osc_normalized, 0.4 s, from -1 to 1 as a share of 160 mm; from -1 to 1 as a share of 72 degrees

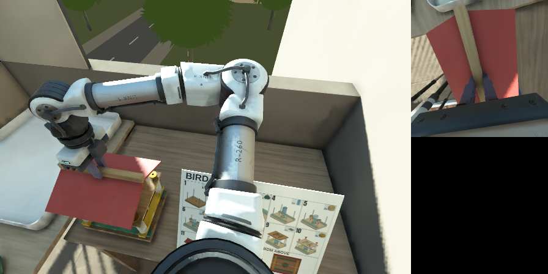R 515 321 268, -4 1 -100, 99 -10 -4, 17. Base. Camera 249 7 711, 68 6 -73, 9 -100 0

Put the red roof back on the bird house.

[-0.003, -0.030, 0.005, 0.000, 0.000, 0.000, 1.00, 0.000, 0.000, 0.000]
